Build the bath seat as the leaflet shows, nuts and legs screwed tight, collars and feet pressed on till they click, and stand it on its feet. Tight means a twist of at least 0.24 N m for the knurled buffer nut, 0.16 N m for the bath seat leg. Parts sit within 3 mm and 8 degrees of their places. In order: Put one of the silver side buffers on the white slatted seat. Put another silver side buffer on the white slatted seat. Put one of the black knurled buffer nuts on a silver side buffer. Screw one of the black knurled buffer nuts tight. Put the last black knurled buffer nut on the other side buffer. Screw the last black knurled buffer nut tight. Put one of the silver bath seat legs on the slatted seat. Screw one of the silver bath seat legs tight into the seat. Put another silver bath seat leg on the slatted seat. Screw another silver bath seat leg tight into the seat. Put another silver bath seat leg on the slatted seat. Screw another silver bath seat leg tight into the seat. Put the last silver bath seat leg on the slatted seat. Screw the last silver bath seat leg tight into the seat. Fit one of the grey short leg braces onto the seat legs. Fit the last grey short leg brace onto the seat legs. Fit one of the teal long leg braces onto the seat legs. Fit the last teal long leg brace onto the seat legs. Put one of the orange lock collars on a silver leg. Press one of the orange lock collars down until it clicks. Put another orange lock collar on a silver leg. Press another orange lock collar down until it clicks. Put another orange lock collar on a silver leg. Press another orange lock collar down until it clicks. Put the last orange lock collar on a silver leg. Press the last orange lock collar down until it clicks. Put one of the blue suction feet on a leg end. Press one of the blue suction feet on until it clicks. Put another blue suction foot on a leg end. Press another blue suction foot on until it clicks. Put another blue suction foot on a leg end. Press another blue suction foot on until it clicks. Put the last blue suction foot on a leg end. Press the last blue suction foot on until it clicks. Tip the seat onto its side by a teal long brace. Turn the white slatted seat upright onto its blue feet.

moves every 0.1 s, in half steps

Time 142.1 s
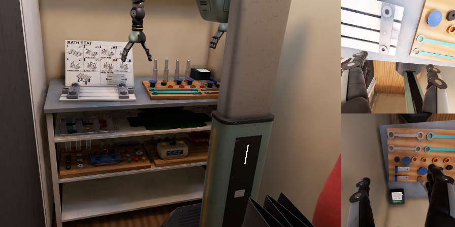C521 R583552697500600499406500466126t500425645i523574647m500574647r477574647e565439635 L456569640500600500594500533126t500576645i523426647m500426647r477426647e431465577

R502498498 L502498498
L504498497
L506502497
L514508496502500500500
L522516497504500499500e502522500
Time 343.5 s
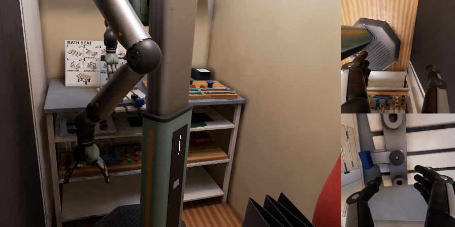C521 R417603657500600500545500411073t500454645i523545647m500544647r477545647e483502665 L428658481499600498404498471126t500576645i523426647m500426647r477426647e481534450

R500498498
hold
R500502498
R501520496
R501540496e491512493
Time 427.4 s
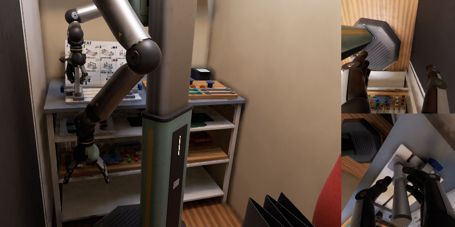C521 R384596606500600500413500548036t500475644i523520645m500529647r477519645e438497647 L427658481499600498404498471126t500576645i523426647m500426647r477426647e481534450

Rt500495500i500507501m500502500
Ri500504501m500499500r500505501
Rm500497501
R500498500500474500500m500497500e494488499
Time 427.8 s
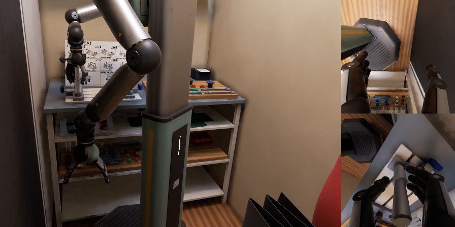C521 R384596606500600500412500548042t500471644i523527646m500530647r477527646e438497647 L427658481499600498404498471126t500576645i523426647m500426647r477426647e481534450

R500498500500428500500
R502498502500396500500i500501500
R502498502500386498500e488470500
R500498502500388498500
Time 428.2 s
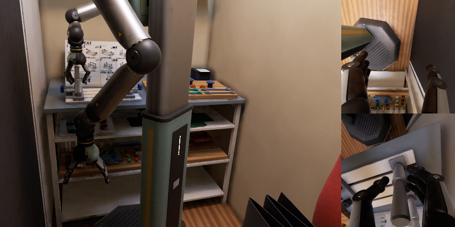C521 R384596606500600500402500482040t500470644i523528646m500528646r477527647e436492647 L427658481499600498404498471126t500576645i523426647m500426647r477426647e481534450

R500498502500388500500
R500498502500384500500e487468496
R500498502500386500500
R498498500500386498500e482464491
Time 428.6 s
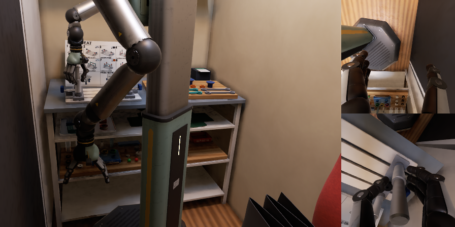C521 R384596607500600500450500414040t500470644i523528646m500528646r477528647e433485646 L427658481499600498404498471126t500576645i523426647m500426647r477426647e481534450

R498498500500386498500
R498496498500384500500
R498498498500386500500e481466485
R500498498502388500500
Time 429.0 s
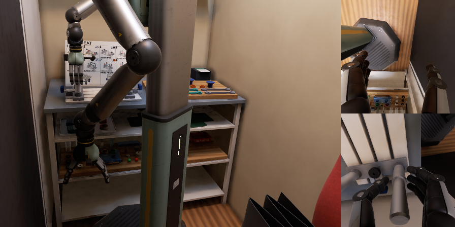C521 R383596607500600500534500406040t500470644i523528646m500528646r477528647e429478643 L427658481499600498404498471126t500576645i523426647m500426647r477426647e482534450

R498498498502388500500
R500498498500384498500
R500498498500386498500e491486491 Le500500502
R501498496500388500500e498500498
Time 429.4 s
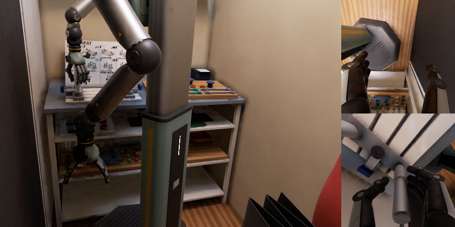C521 R383596607500600500594500466040t500470644i523528646m500528646r477528647e426473639 L427658481499600498404498471126t500576645i523426647m500426647r477426647e482534450

R502498498500388500500e503508504
R502498498500386500500e503508504
R503500495500388500500e505520507
R503500495500386498500e512522510
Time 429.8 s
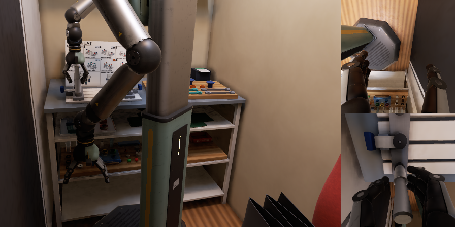C521 R383596606500600500587500549040t500470644i523528646m500528646r477528647e427475641 L427658481499600498404498471126t500576645i523426647m500426647r477426647e482534450

R504498497502386498500e505510503
R504498499502386500500e498498498
R506500497500384500500e498496498
R506498499500386498500e497490496
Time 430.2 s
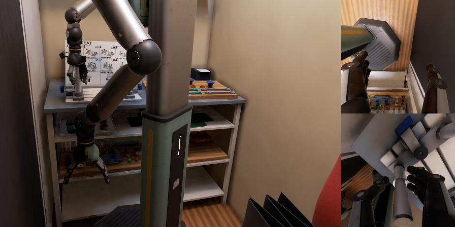C521 R383596605500600500519500598040t500470644i523528646m500528646r477528647e427476641 L427658481499600498404498471126t500576645i523426647m500426647r477426647e482534450

R504498501500386500500
R504500499500414500500
R502498498500456500500
hold
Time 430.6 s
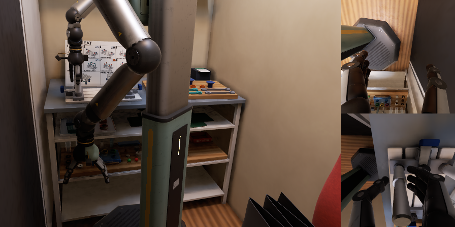C521 R384596606500600500458500591040t500470644i523528646m500528646r477528647e426472639 L427658481499600498404498471126t500576645i523426647m500426647r477426647e481534450

hold
R502498502
hold
R504498501
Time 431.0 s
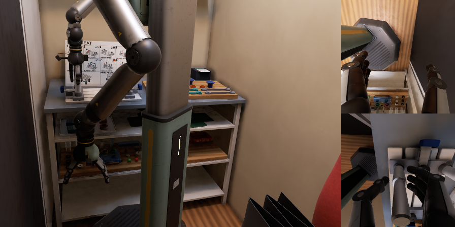C521 R384596606500600500458500591040t500470644i523528646m500528646r477528647e426472639 L427658481499600498404498471126t500576645i523426647m500426647r477426647e481534450

R506498501
R504498501
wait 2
Rr500499500
Rt500503500i500496500m500496500r500496500
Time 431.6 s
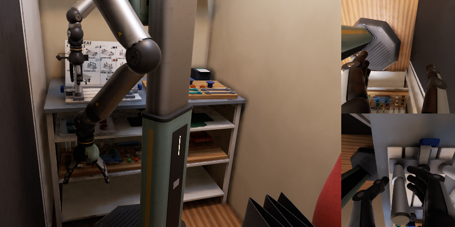C521 R384596606500600500459500591040t500470644i523528646m500528646r477527647e426472640 L427658481499600498404498471126t500576645i523426647m500426647r477426647e481534450

Rt500507500i500493500m500493500r500493500
Rt500510500i500490500m500490500r500490500
Rt500511500i500489500m500489500r500490500
Rt500506500i500495500m500501500r500495500
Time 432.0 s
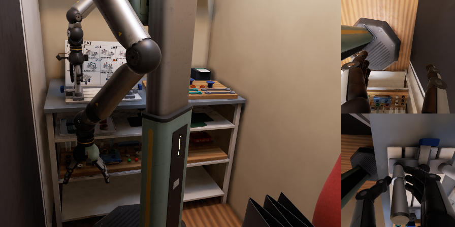C521 R384596606500600500459500591027t500478645i523519646m500523647r477519647e426472640 L427658481499600498404498471126t500576645i523426647m500426647r477426647e481534450

Rt500499500i500495500r500496500
Rt500502499i500501500m500495499r500500499
Rt500506498i500499499m500491498r500498499
Rt500510496i500497498m500489497r500497498
R502498500500502500500
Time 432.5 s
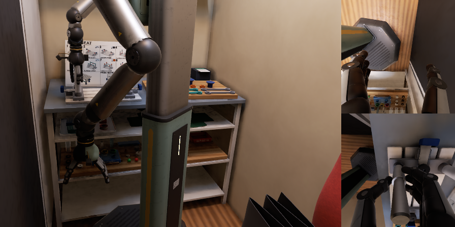C521 R384596606500600500459500591027t500479645i523516646m500523647r477515646e426472640 L427658481499600498404498471126t500576645i523426647m500426647r477426647e481534450

R502498500500534500500t500510496r500497499
R500498498500578500500t500509497e517538518
R500498500500604500500
R500498502500612502500
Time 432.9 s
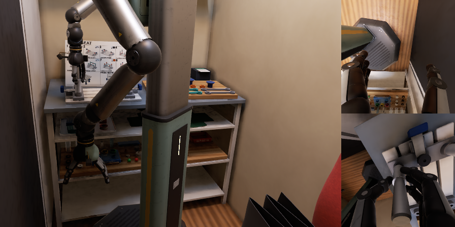C521 R384596606500600500508500600026t500480644i523513645m500524647r477512645e429478643 L427658481499600498404498471126t500576645i523426647m500426647r477426647e482534450

R500500502500610502500
R500498502500612502500
R501498504500612502500
R501500504500610500500
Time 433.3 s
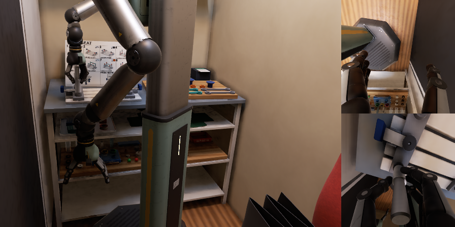C521 R383596606500600500580500560026t500480644i523513645m500523647r477512645e432485645 L427658481499600498404498471126t500576645i523426647m500426647r477426647e482534450

R503500504500612500500
R503498504500612502500e511522504
R505498503500614502500
R504500501500610502500
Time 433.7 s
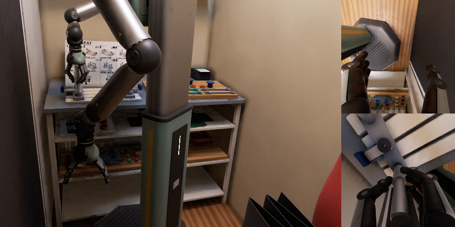C521 R383596607500600500598500480026t500480644i523513645m500523647r477512645e435491646 L427658481499600498404498471126t500576645i523426647m500426647r477426647e482534450

R506500501500612502500
R506498501500614502500
R506500501500612500500e506516499
R506500501500612500500e498492500
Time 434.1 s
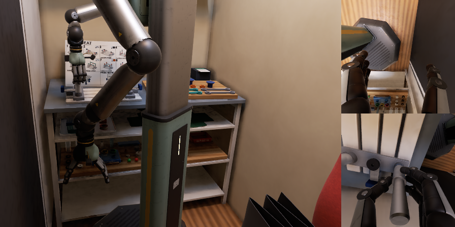C521 R383596607500600500550500413026t500480644i523513645m500523647r477512645e438496647 L427658481499600498404498471126t500576645i523426647m500426647r477426647e482534450

R506498499500612502500
R506498499500612502500e500498502
R506500499500612502500e500498502
R506498497500612502500e498494500
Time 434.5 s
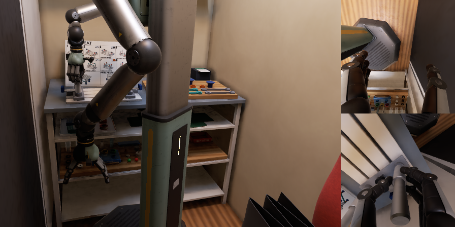C521 R384596608500600500467500405026t500480644i523513645m500524647r477512645e438496647 L427658481499600498404498471126t500576645i523426647m500426647r477426647e482534450

R505498495500612500500
R505500495500612500500e498498498
R503498495500612502500
R503498495500614502500e496496499
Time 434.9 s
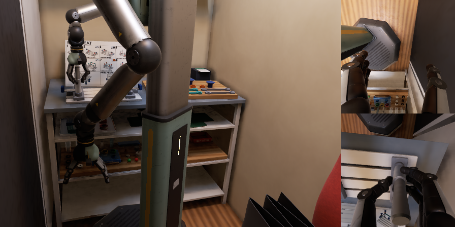C521 R385596607500600500408500462026t500481644i523513645m500524647r477512645e439496647 L427658481499600498404498471126t500576645i523426647m500426647r477426647e481534450

R503498495500612502500
R501498496500608502500e502512498
R501498496500580500500
R502498498500534500500
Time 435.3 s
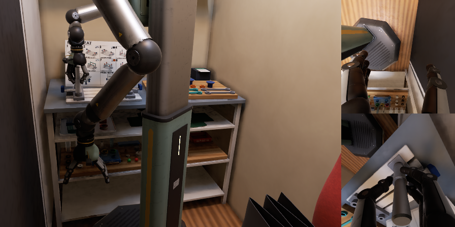C521 R385596607500600500406500535026t500481644i523513645m500525647r477512645e439498647 L427658481499600498404498471126t500576645i523426647m500426647r477426647e482534450

Rt500507498m500488497
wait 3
R502498498
R501498496
hold
hold
Rt500505498m500492498
Rt500501500m500498500
Rt500499500i500501500m500501500
Rr500501500
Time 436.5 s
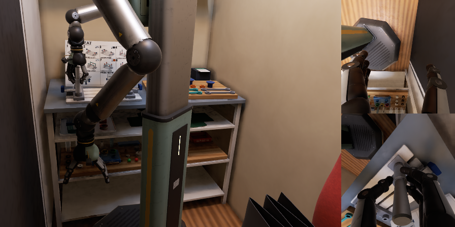C521 R385596606500600500407500538028t500480644i523514645m500526647r477512645e439498647 L427658481499600498404498471126t500576645i523426647m500426647r477426647e482534450

Rt500499500i500502500m500501500r500502500
Rt500498500i500502500
Rt500496500i500504500m500503500r500505500
Rt500492500i500510501m500507499r500512501
Ri500511501m500506499r500512501
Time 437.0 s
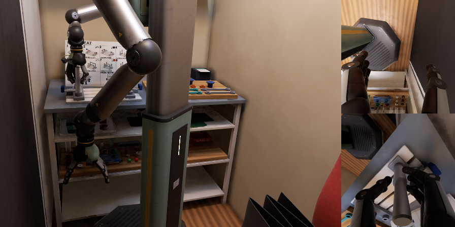C521 R385596606500600500407500538037t500475644i523520645m500530647r477519645e439498647 L427658481499600498404498471126t500576645i523426647m500426647r477426647e482534450

Rt500494500i500509501m500502499r500510501
Ri500506501m500499500r500506501
Rm500497500
R502500500500486500500i500502501m500497500
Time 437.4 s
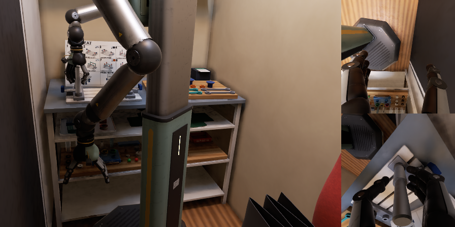C521 R385596606500600500407500537042t500471644i523527646m500530647r477527646e439498647 L427658481499600498404498471126t500576645i523426647m500426647r477426647e482534450

R502498500500442500500m500497500
R500498502500404500500
R500498502500390498500e488470500
R500498502500386498500
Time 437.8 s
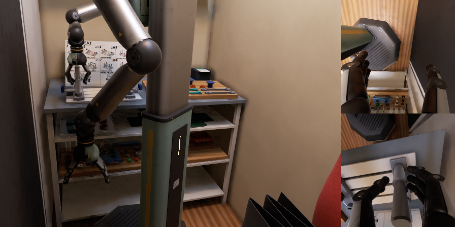C521 R385597607500600500405500468040t500471644i523528647m500528646r477527646e437494647 L427658481499600498404498471126t500576645i523426647m500426647r477426647e482534450

R498496502500386500500
R500498502500384500500e485470496
R500498502500386500500
R498498502500388500500
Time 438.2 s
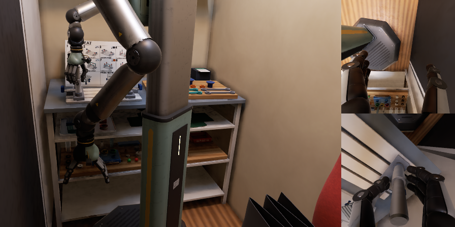C521 R384597607500600500463500407040t500471644i523528647m500528646r477527646e434488646 L427658481499600498404498471126t500576645i523426647m500426647r477426647e482534450

R498498500500386498500e480468489
R498498498502384498500
R498498498500384500500
R499498496500386500500e482470487
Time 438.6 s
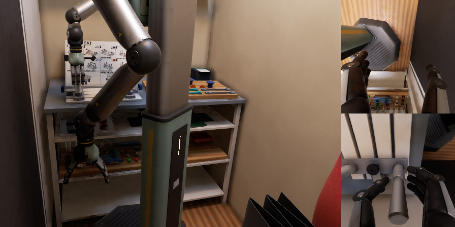C521 R383597607500600500548500412040t500471644i523528647m500528646r477527646e431481644 L427658481499600498404498471126t500576645i523426647m500426647r477426647e482534450

R500498498500388500500
R500498498500386498500
R500498498502386498500e495490493
R499498496500388500500e498502498
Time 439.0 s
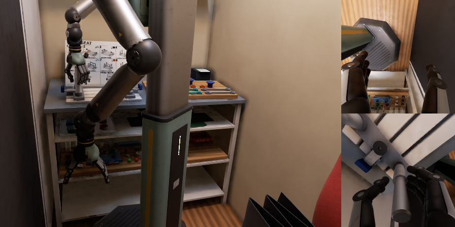C521 R383597606500600500598500481040t500471644i523528647m500528646r477527646e427476641 L427658481499600498404498471126t500576645i523426647m500426647r477426647e482534450

R504500497500388500500e502504502
R504498497500388500500e502504502
R504498497500386500500e498498498
R504500497502386500500e498502498
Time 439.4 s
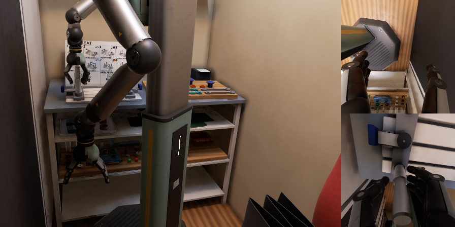C521 R383597606500600500579500561040t500471644i523528647m500528646r477527646e428476641 L427658481499600498404498471126t500576645i523426647m500426647r477426647e481534450

R502496498502384500500e500502500
R506498497500384498500e500500500
R506498497500386498500e500500500
R504500499500384498500
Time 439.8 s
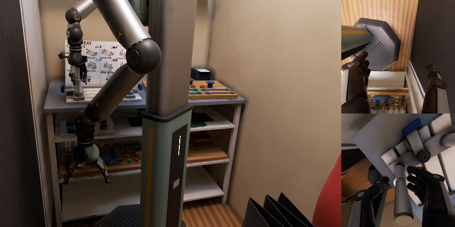C521 R384597606500600500504500600040t500471644i523528647m500528647r477527646e428476641 L427658481499600498404498471126t500576645i523426647m500426647r477426647e481534450

R504498499500386500500
R504498499500400500500
R504498499500444500500
hold
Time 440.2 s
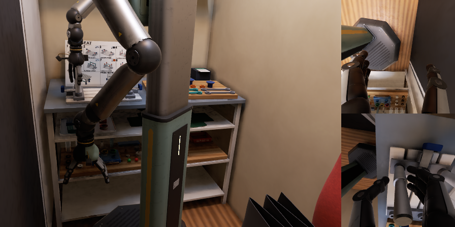C521 R384596606500600500448500585040t500471644i523528647m500528647r477527646e425471639 L427658481499600498404498471126t500576645i523426647m500426647r477426647e481534450

hold
hold
hold
R504498501
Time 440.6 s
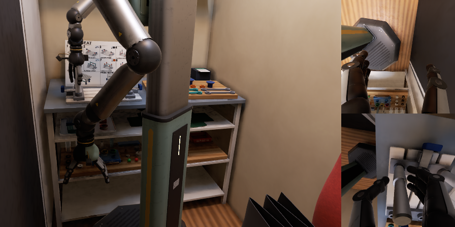C521 R384596606500600500448500586040t500471644i523528647m500528647r477527646e425471639 L427658481499600498404498471126t500576645i523426647m500426647r477426647e481534450

R507498503
hold
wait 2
Rt500503500i500496500m500497500r500497500
Rt500506500i500493500m500493500r500494500
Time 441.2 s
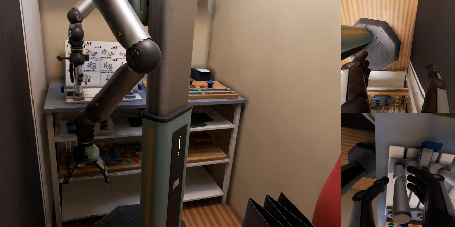C521 R385596606500600500449500586039t500471644i523528647m500528647r477527646e426471640 L427658481499600498404498471126t500576645i523426647m500426647r477426647e481534450

Rt500509500i500490500m500490500r500491500
Rt500511500i500489500m500489500r500489500
Rt500500499i500501500m500499500r500501500
Rt500501499i500502499m500499499r500503500
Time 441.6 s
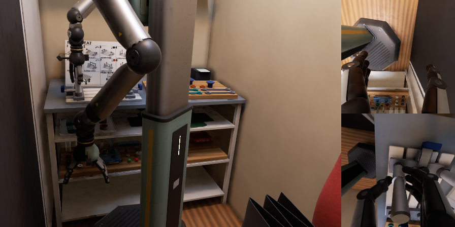C521 R385596607500600500449500586027t500478645i523518647m500523648r477518646e426471640 L427658481499600498404498471126t500576645i523426647m500426647r477426647e481534450

Rt500504497i500501498m500496497r500502499
Rt500506498
R502500500500526500500t500508498i500495499m500492498r500495499
R500500498500572500500
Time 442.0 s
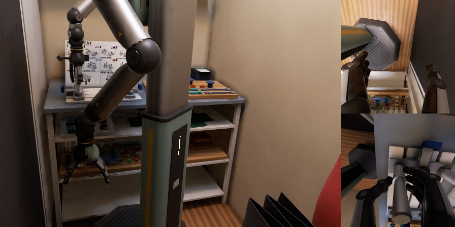C521 R385597606500600500455500590027t500480643i523519645m500524646r477520645e426472640 L427658481499600498404498471126t500576645i523426647m500426647r477426647e481534450

R500498500500602500500
R500498500500612502500i500498500m500490498r500498500
R500500502500614502500t500506498
R500500502500614502500t500507498i500499500r500499500
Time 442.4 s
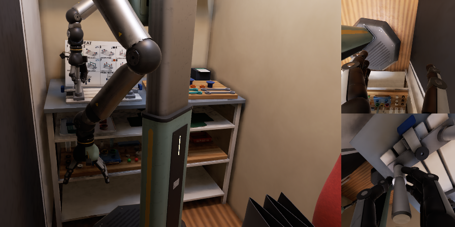C521 R384596606500600500534500594026t500480644i523515645m500524647r477517645e430479643 L427658481499600498404498471126t500576645i523426647m500426647r477426647e481534450

R500500502500616500500i500499500r500499500
R501500504500614500500
R503500504500614502500t500508498i500499500r500499500
R503500504500614502500
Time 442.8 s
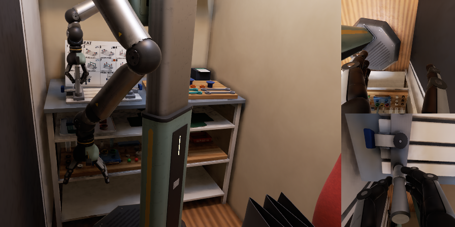C521 R384596607500600500594500535026t500480644i523515645m500523647r477516645e433487646 L427658481499600498404498471126t500576645i523426647m500426647r477426647e481534450

R503500506500614500500
R505500505500612500500
R507500503500614502500t500509497i500499500r500499500
R507500503500614502500m500490498e513522504
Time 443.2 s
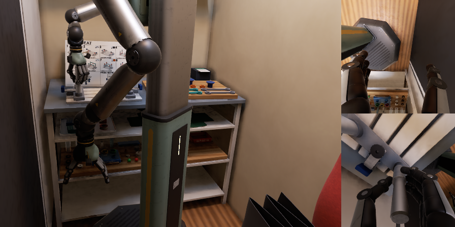C521 R384596607500600500587500450026t500480644i523514645m500524647r477515645e437494647 L427658481499600498404498471126t500576645i523426647m500426647r477426647e481534450

R507500503500614500500
R506500501500614500500e502508500
R506500499500614500500
R508500499500616502500e500500500
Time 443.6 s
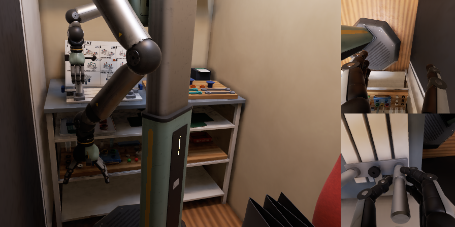C521 R384596608500600500520500402026t500481644i523513645m500524647r477514645e439496647 L427658481499600498404498471126t500576645i523426647m500426647r477426647e482534450

R508500499500616502500e500500500
R508500497500614500500e498494500
R506500497500612500500e500504498
R505500495500612502500e498500498
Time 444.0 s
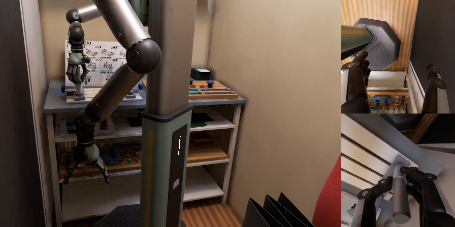C521 R385597608500600500437500422026t500481644i523513645m500524647r477514645e439496648 L427658481499600498404498471126t500576645i523426647m500426647r477426647e482534450

R505500495500614502500
R505500495500614500500e498500498
R503500493500614500500e495500497
R501500494500612502500t500507498m500487497r500499500e493496497
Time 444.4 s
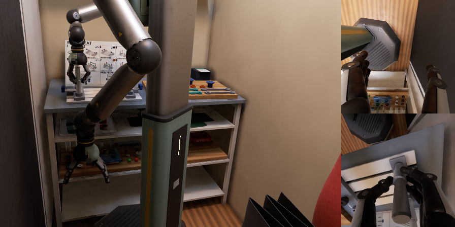C521 R385597607500600500400500497026t500481644i523513645m500525647r477514645e439497648 L427658481499600498404498471126t500576645i523426647m500426647r477426647e482534450

R501500496500590502500
R501500496500542500500
R502500498
R502500498500500500500
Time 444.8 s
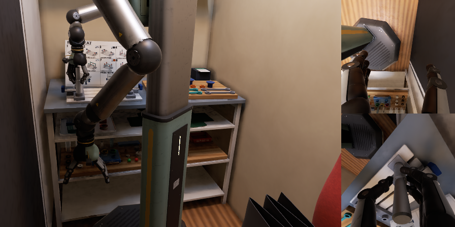C521 R385597607500600500407500537026t500481644i523513645m500525647r477514645e439497648 L427658481499600498404498471126t500576645i523426647m500426647r477426647e482534450

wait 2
Rt500504499m500493499
Rt500499500m500499500
Ri500501500m500501500r500501500
Rt500499500
Rt500499500i500502500m500501500r500502500
Rt500498500i500502500r500502500
Rt500495500i500506500m500504499r500506500
